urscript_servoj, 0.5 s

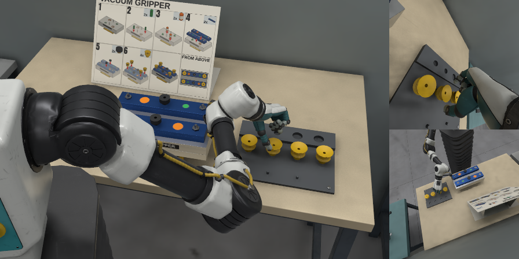R joints -2 44 89 2 -71 35, 376 -605 70, -26 -36 -90, 81 -59 0, 41, tips 15 8 124, 15 85 125, 6 44 74, -10 40 66, -22 39 60. Torso joints 434. Base. Camera -501 -296 938, 73 -7 -68, -10 -99 -1
servoj([-0.0361, 0.7693, 1.5565, 0.0264, -1.2450, 0.6152])
rq_move(146)
set_thumb([0.015, 0.008, 0.124])
set_index([0.015, 0.085, 0.125])
set_middle([0.006, 0.044, 0.074])
set_ring([-0.010, 0.040, 0.066])
set_little([-0.022, 0.039, 0.060])
set_torso([0.434])
set_base([0.000, 0.000, 0.0000])

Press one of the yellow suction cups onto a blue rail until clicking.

servoj([-0.0215, 0.7147, 1.4811, -0.0256, -1.1802, 0.6074])
rq_move(172)
set_thumb([0.015, 0.015, 0.124])
set_index([0.015, 0.077, 0.125])
set_ring([-0.010, 0.040, 0.065])
set_little([-0.021, 0.039, 0.060])
set_base([0.000, 0.000, -0.0002])
